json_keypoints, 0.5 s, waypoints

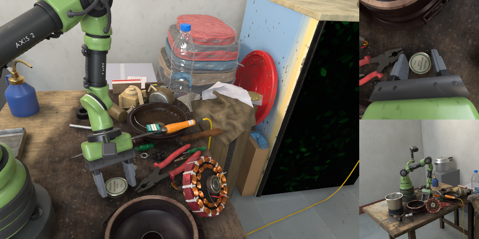R 195 -91 21, -21 -45 -87, -91 42 0, 52. Camera -67 -388 455, 71 42 -56, 55 -83 7
{"arm": {"points": [220.1, -36.9, 124.9, 227.7, -106.5, 20.9, 162.1, -75.8, 20.8]}}

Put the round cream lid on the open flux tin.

{"arm": {"points": [251.1, -54.3, 163.3, 254.4, -121.8, 59.4, 197.5, -95.2, 59.2]}}
